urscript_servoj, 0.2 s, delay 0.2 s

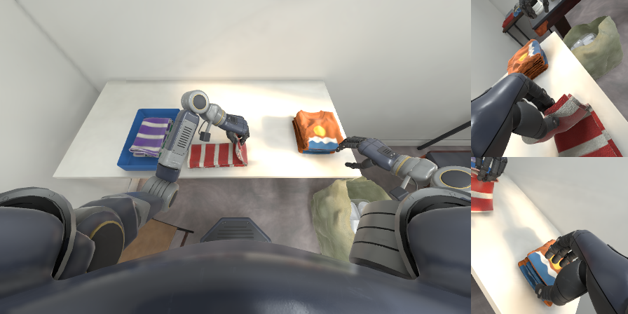R joints -55 -53 90 106 103 -64 -59, 358 -388 175, 32 19 -93, 81 46 38, 45, tips 15 17 124, 21 77 126, 4 76 125, -12 76 122, -28 79 109. L joints 6 32 -28 87 55 -93 -55, 447 -17 136, 0 -11 -99, -1 99 -11, 4, tips 14 -34 125, 22 -54 126, 4 -53 127, -13 -47 122, -28 -49 109. Torso joints 624. Base. Head 0 62. Camera 97 -2 666, 47 0 -88, 0 -100 0
servoj([-0.9668, -0.9228, 1.5787, 1.8445, 1.7942, -1.1246, -1.0344]) # right
rq_move(136) # right
set_thumb([0.015, 0.017, 0.124]) # right
set_index([0.021, 0.077, 0.126]) # right
set_middle([0.004, 0.076, 0.125]) # right
set_ring([-0.012, 0.076, 0.122]) # right
set_little([-0.028, 0.079, 0.109]) # right
servoj([0.1087, 0.5654, -0.4824, 1.5263, 0.9519, -1.6213, -0.9583]) # left
rq_move(244) # left
set_thumb([0.014, -0.034, 0.125]) # left
set_index([0.022, -0.054, 0.126]) # left
set_middle([0.004, -0.053, 0.127]) # left
set_ring([-0.013, -0.047, 0.122]) # left
set_little([-0.028, -0.049, 0.109]) # left
set_torso([0.624])
set_base([0.000, 0.000, 0.0000])
set_head([-0.0009, 1.0808])

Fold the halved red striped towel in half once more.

set_thumb([0.015, 0.017, 0.125]) # right
set_ring([-0.012, 0.077, 0.122]) # right
set_little([-0.028, 0.078, 0.109]) # right
servoj([0.2289, 0.5100, -0.4309, 1.5652, 1.0077, -1.6990, -1.0665]) # left
rq_move(255) # left
set_thumb([0.017, -0.054, 0.118]) # left
set_index([0.020, -0.041, 0.121]) # left
set_middle([0.004, -0.045, 0.123]) # left
set_base([0.000, 0.000, 0.0002])
